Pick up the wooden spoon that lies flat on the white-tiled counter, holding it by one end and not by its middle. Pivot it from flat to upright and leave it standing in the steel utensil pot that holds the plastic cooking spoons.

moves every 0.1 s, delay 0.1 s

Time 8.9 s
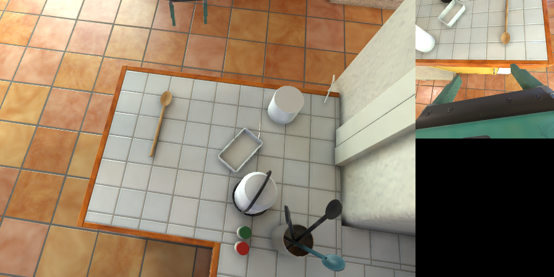C571 R479718443505581442400499491110e393692487

hold
B504500495
B514500483
B528500468
B541501453
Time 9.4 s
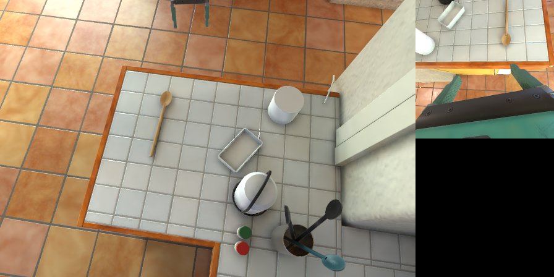C571 R482719438503581442400499494110e396692486

B550502441
B557505434
B559508431
B557510433
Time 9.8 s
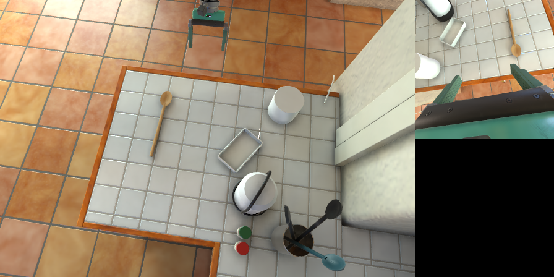C571 R498718412493581442401499512110e419692476

B551512438
B542513448
B531511461
B518507476
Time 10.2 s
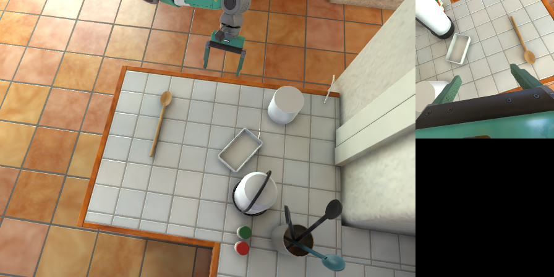C571 R510718389483581445404499529110e444691463

hold
hold
hold
hold
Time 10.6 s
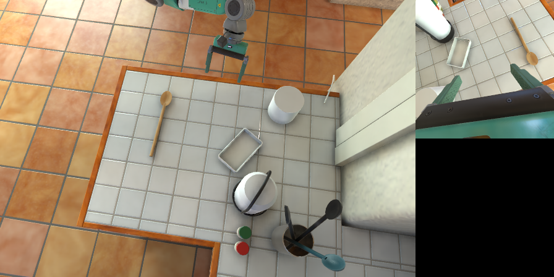C571 R510719385481581445405499532110e449692461

hold
R488506504500499500462
R475512509501498500500
R462519514502498500500
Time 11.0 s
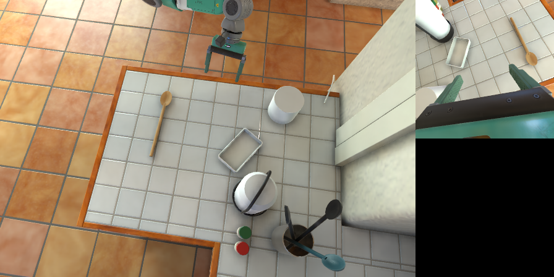C571 R507720387482581445405499531093e447693461

R458521515502498499500
R454523516502498499500
R452523517502497500500
R452524517502497500500
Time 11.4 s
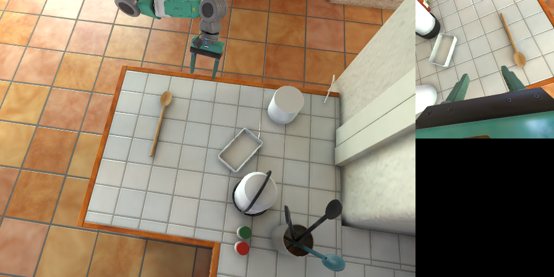C571 R490729393484583446404500528072e426702459

R451525517503497500500
R452528515503498499500
R454531512503498499500
R456536507503498500500e442490474
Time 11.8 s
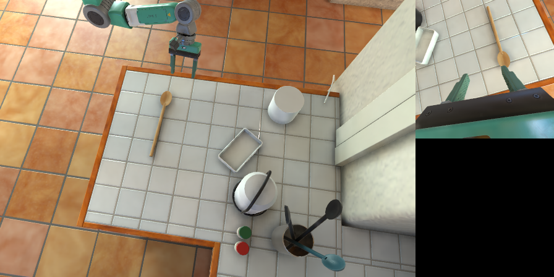C571 R468741400488585448403500523072e390705446

R461539502503497500500
R470539496503497500500
R478537492
R488531490502499499500
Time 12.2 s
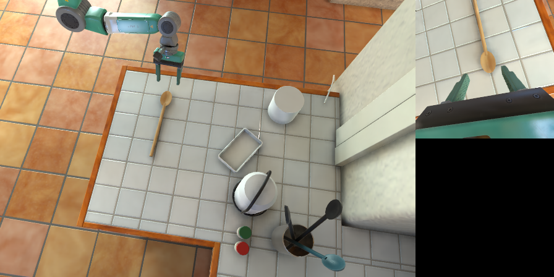C571 R454757399490586450402499519072e375701440

R493523491
R497512494
hold
hold
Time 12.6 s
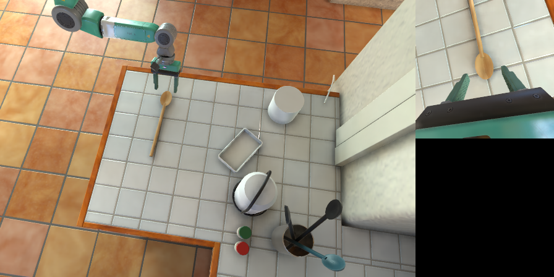C571 R453763396491587451402500519072e374700440

R500500500
hold
R500505497500500500495
R499512491
R498517488500501500494
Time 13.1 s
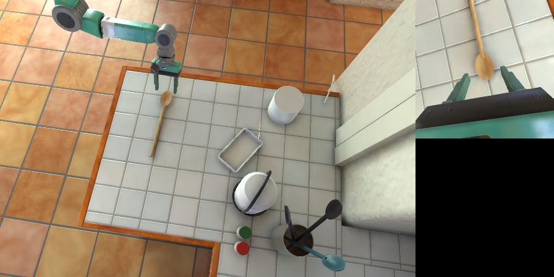C571 R453764395491587451402500519067e374700440

R498518488
R499516490
R499512493
R499507496
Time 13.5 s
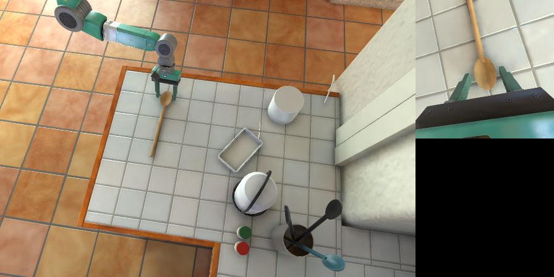C571 R452772390490587451402500520063e376701440

hold
hold
R500500500500500500495
hold
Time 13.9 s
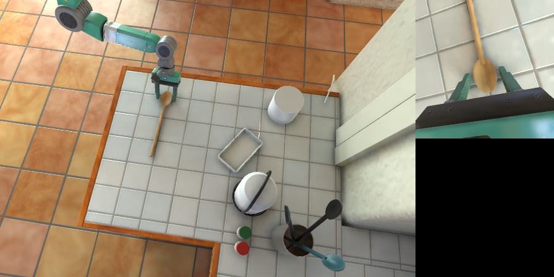C571 R452773390490587451402500520058e376701440

R500500500500500500495
hold
R500500500500500500495
hold
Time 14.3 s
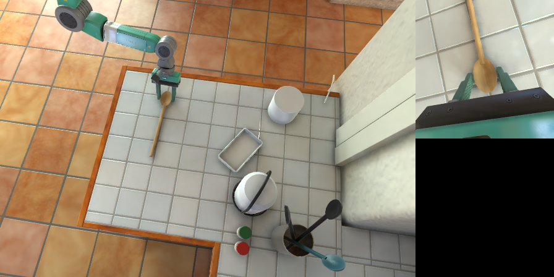C571 R452773390490587451402500520049e376701440

R500500500500500500495
hold
R500500500500500500495
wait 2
R500500500500500500509
Re502502509
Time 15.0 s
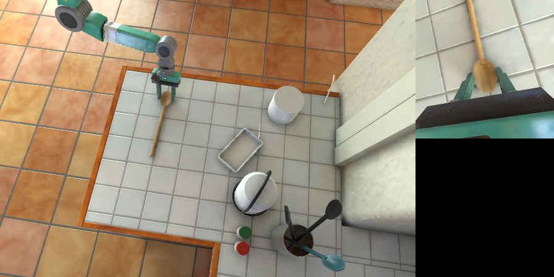C571 R452773390490587451402500520049e376701440

Re504504517
Re505504519
Re506504517
R500496499e504503514
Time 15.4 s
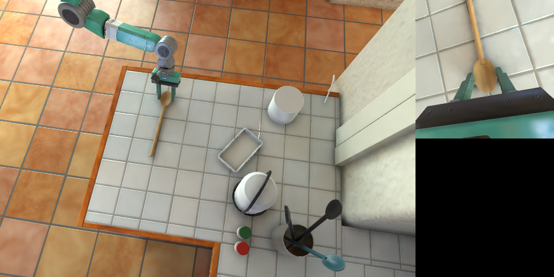C571 R452773390490587451402500520049e377702445

R500486497498500501500
R499475495497500501500
R498465491495500501500
R497457488495500501500
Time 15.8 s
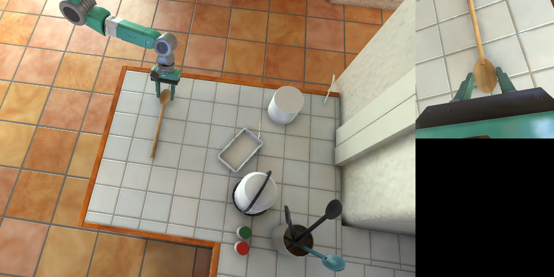C571 R452766389490585449402500519049e378703449

R497450483494500502500
R496447479493501502500
R495447476493501502500
R495447474493500501500
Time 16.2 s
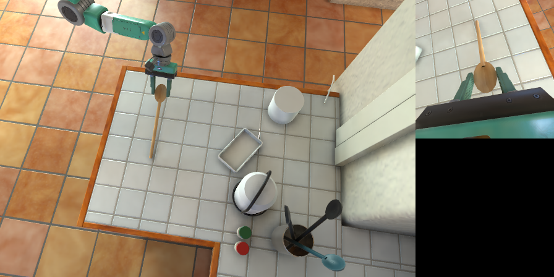C571 R450745381488580442402500520049e377703449

R494446471493500501500
R494448471493500502500
R495450472493500502500
R496453475494500502500
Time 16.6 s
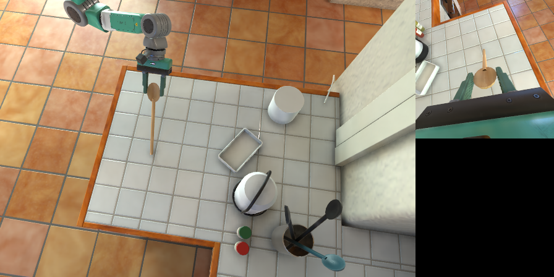C571 R448723370487575435402500519049e382704448

R497461480495501501500
R498466484495501501500
R499468488
R501465490498500500500
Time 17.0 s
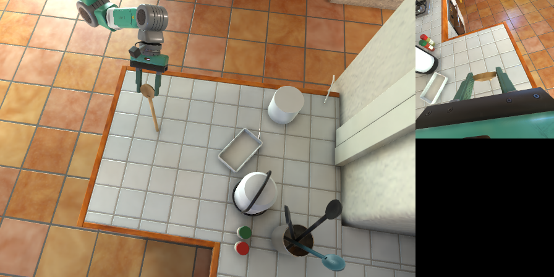C571 R446705362485570430402499520049e395706449

R502458490
R503451490
R506446492
R506442493
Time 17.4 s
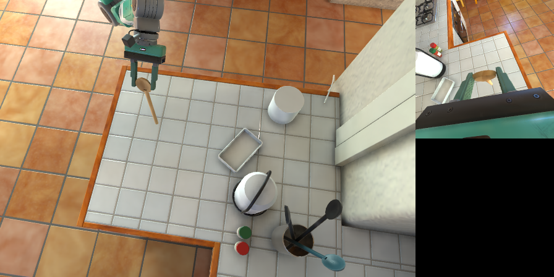C571 R447689358486570430402500520049e412705450

R506442493
R507442491
R510443489e556466475
R513445485e533470456
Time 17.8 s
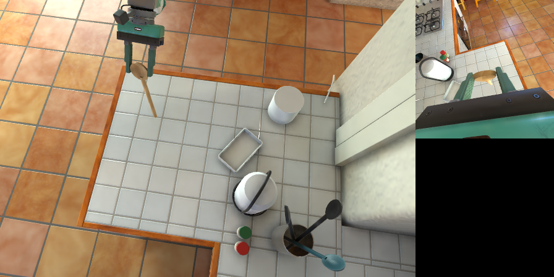C571 R450664355486570430402500520049e442695447

R515449480e516473444
R517454476e512471447
R520463475e516471463
R520474476e518473478
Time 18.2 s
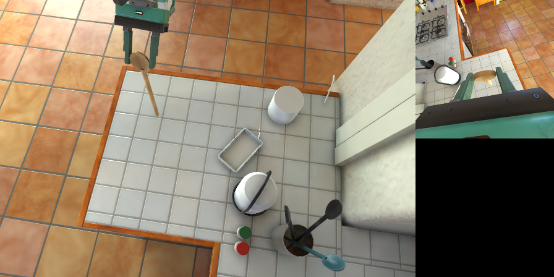C571 R456644347485570430402499521049e453682427

R518483480e516479490
R513490485
R508495492
hold
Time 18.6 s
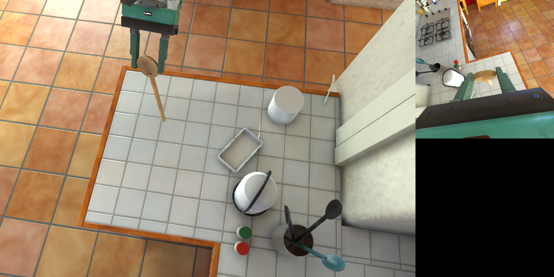C571 R463637339485569430402500520049e460672420

hold
hold
hold
B502501498
B507503495
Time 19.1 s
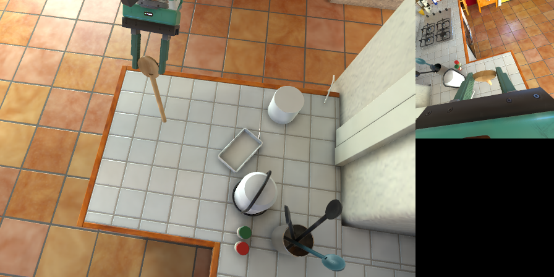C571 R463637339485569429402500520049e460672421

B514506490
B520509484
B526512479
R500500500 B532515475
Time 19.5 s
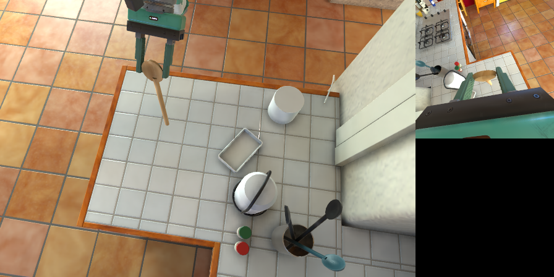C571 R466638336483569430403500524049e465673418

B537518471
B542522467
B546525464
B549529461
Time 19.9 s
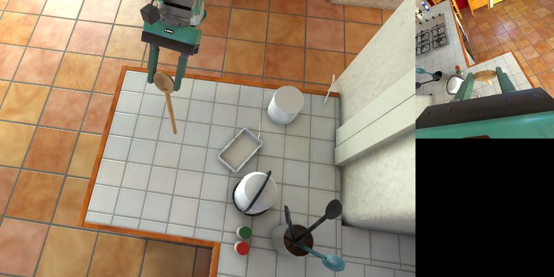C571 R473638328476569432405500533049e478673411

B552533458
B554536456
B556539454
B556543452
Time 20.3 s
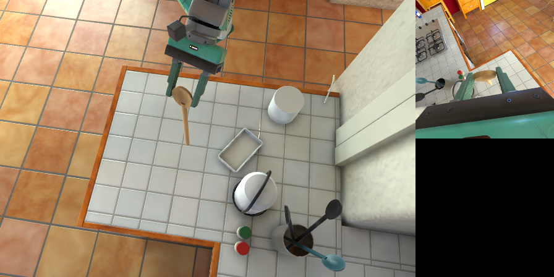C571 R484638319468569436410500545049e499673400

B555546451
B553548452
B551549452
B549550453
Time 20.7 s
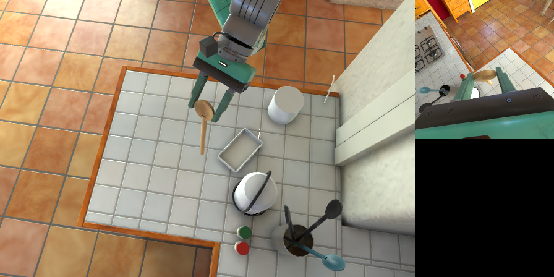C571 R497638311458569442419500559049e527673387

B546551453
B542550456
B538548458
B534546461
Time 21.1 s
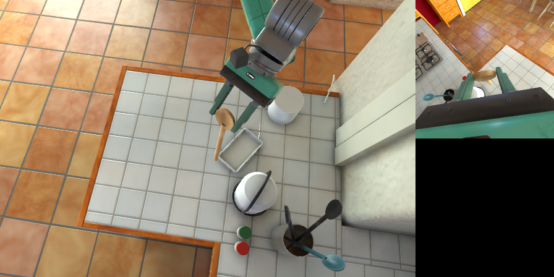C571 R506638307451569447427500568049e543673380

B530544463
B525540468
B520535472
B517530475
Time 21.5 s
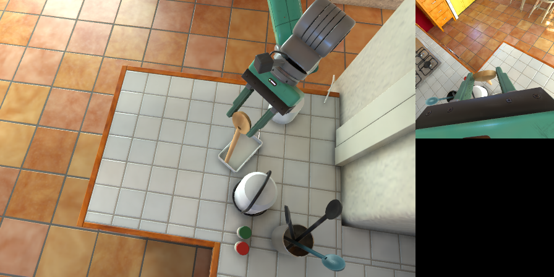C571 R515638306445569453435500576049e562673372

B514525480
B510519485
B507514489
B504508493
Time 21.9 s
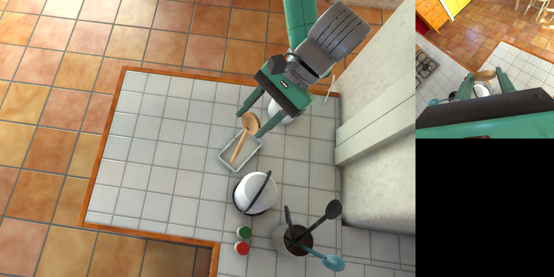C571 R518638306443569456439500579049e568673370

hold
hold
hold
hold
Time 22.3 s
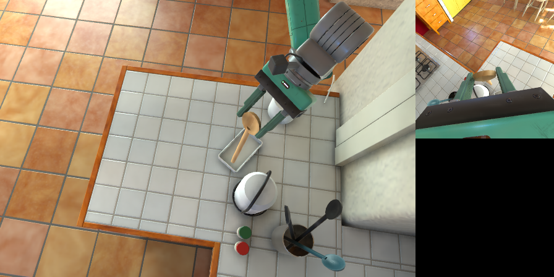C571 R518638306443569456439500580049e569673369

R503499489500497499504
R506497477501494499500
R509495466501492499500
R511495458501490498500
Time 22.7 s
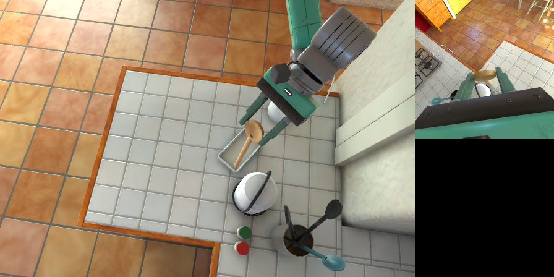C571 R520637300446571454435499576049e569671368

R514494451501488497500
R515494446501486497500e501471482
R517496444501485497500e501470483
R519498444501485497500
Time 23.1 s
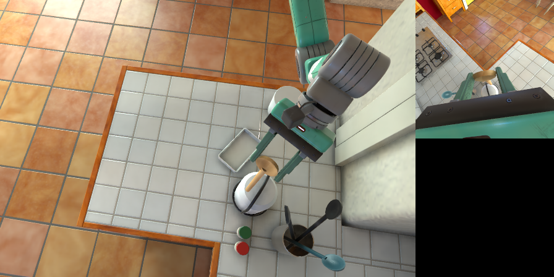C571 R525635279457574448423500564049e569661361

R522504447501486497500
R524510449501486497500
R528519452501485497500
R530525457501485497500
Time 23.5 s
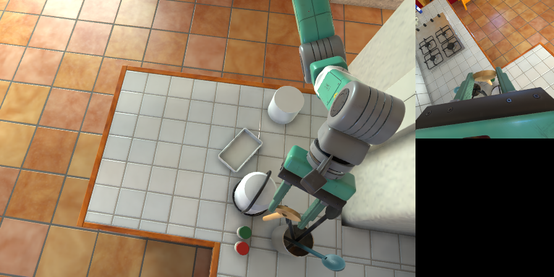C571 R536639255473577443411502546049e567648354

R532532463501486497500
R532535467502486497500
R530534473501488497500
R526530479501490497500
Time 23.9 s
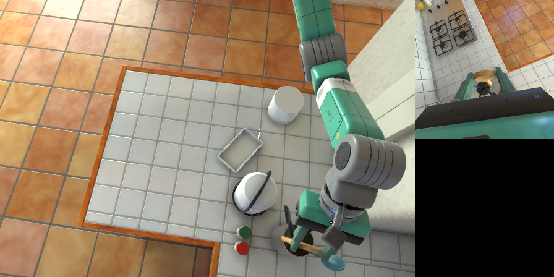C571 R548651242485580441405504530049e566644353

R521526485
R516519489
R510510494
hold
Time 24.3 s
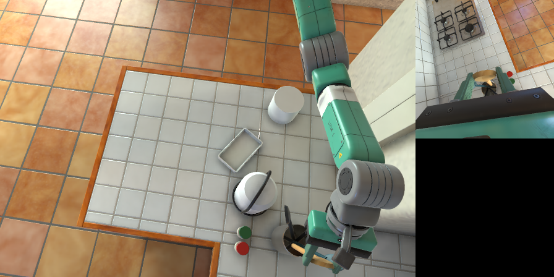C571 R556661236491580441403506524049e566642352

R500500500
hold
hold
R501508499500500501500
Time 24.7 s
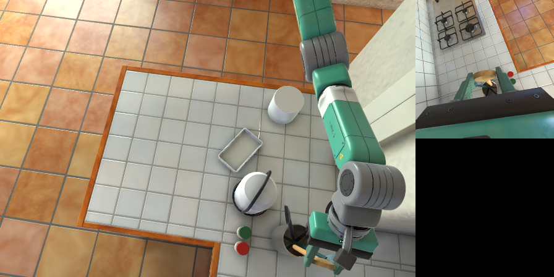C571 R556661236491580441403506524049e566642352

R502518499
R502526500500499502500
R503529501
R503534502
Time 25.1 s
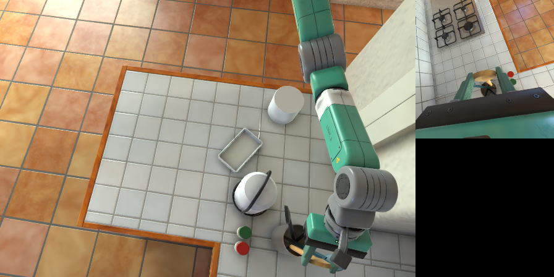C571 R557669236489580441403504523049e566645353

R503538502
R502541502
R502541502
R502540502
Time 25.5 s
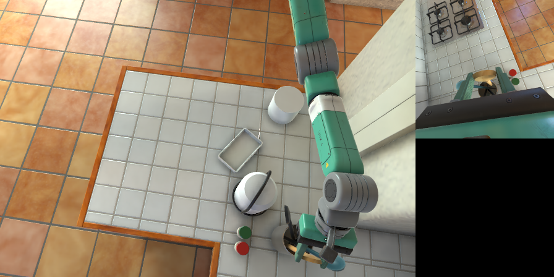C571 R558685236489580441403504523049e565653356

R502538501
R501534501
R501529501
R501524501
